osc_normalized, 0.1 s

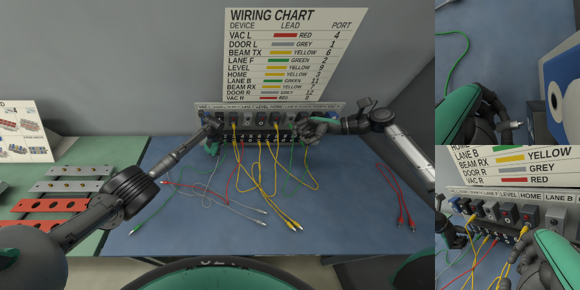R 484 -295 222, -22 72 -66, 97 25 -6, 12, tips 17 28 106, 17 66 108, 6 44 74, -10 41 66, -21 39 59. L 598 -8 58, 50 -51 -70, 29 -66 69, 1, tips 15 -35 106, 19 -57 108, 7 -45 63, -10 -43 55, -22 -42 50. Base. Head 0 45. Camera 89 0 595, 70 0 -72, 0 -100 0

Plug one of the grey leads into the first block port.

[0.000, 0.000, 0.000, 0.000, 0.000, 0.000, 0.75, 0.000, 0.000, 0.000, 0.000, 0.000, 0.000, 0.000, 0.000, 0.000, 0.000, 0.000, 0.000, 0.000, 0.000, 0.000, -0.005, 0.002, 0.000, 0.000, 0.000, 0.000, 1.00, -0.006, 0.032, 0.012, -0.006, -0.025, 0.019, 0.000, 0.000, 0.000, 0.000, 0.000, 0.000, 0.000, 0.000, 0.000, 0.000, 0.000, 0.000, 0.000, 0.000]
